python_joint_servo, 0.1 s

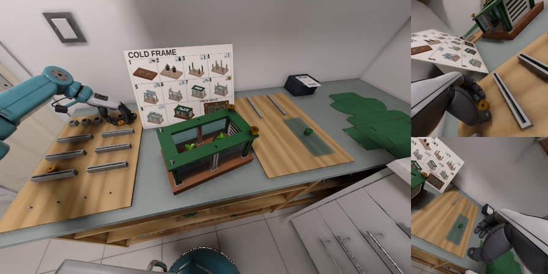R joints 91 83 -33 114 92 -99 24, 433 -410 1113, 0 0 -100, 100 10 0, 33, tips 15 23 125, 24 71 125, 6 71 125. L joints 86 55 -70 52 114 -76 -72, 597 423 849, 0 0 -100, -45 89 0, 31, tips 15 -24 124, 24 -70 125, 6 -70 125. Torso joints 205. Base. Head 6 49. Camera 191 8 1255, 66 7 -75, 10 -100 0
right.servo_j([1.590, 1.448, -0.569, 1.984, 1.602, -1.724, 0.419])
right.gripper.move(0.033)
right.move_thumb(0.015, 0.023, 0.125)
right.move_index(0.024, 0.071, 0.125)
right.move_middle(0.006, 0.071, 0.125)
left.servo_j([1.503, 0.965, -1.226, 0.911, 1.993, -1.324, -1.265])
left.gripper.move(0.031)
left.move_thumb(0.015, -0.024, 0.124)
left.move_index(0.024, -0.070, 0.125)
left.move_middle(0.006, -0.070, 0.125)
torso.move(0.205)
base.move(0.000, 0.000, 0.000)
head.move(0.100, 0.851)

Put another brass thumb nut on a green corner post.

right.move_middle(0.007, 0.071, 0.125)
left.servo_j([1.492, 0.963, -1.224, 0.910, 1.992, -1.315, -1.271])
left.gripper.move(0.024)
left.move_thumb(0.015, -0.028, 0.124)
left.move_index(0.024, -0.066, 0.125)
left.move_middle(0.006, -0.066, 0.125)
head.move(0.102, 0.848)
